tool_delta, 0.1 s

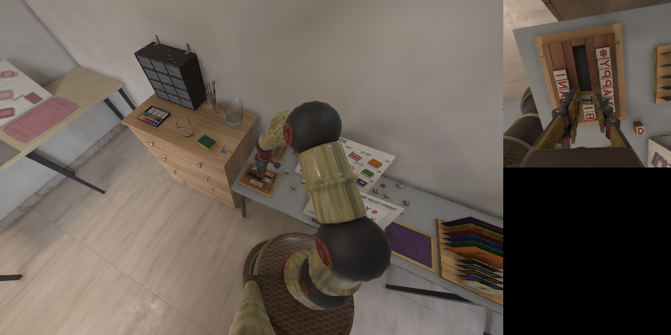R 66 875 470, 1 100 0, 53 0 85, 25. Base. Camera 960, 0 86 50, 100 0 0

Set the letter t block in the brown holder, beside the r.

R507498512500501490495 B500500500
